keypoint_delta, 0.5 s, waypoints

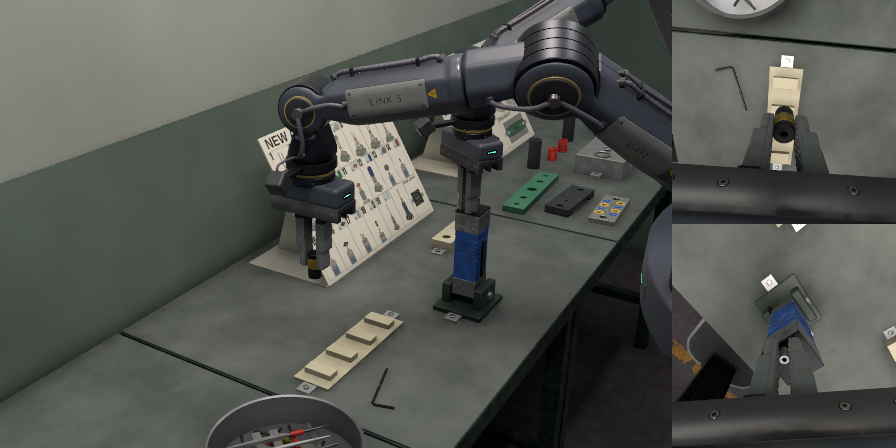R 211 522 1243, 0 100 -1, -44 1 90, 9. L -38 512 1030, 0 100 0, -83 0 55, 18. Base. Camera 721, -1 41 91, 100 2 0

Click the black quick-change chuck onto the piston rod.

R499501502493500506508499493 L500500500505499497495499504 B500500500
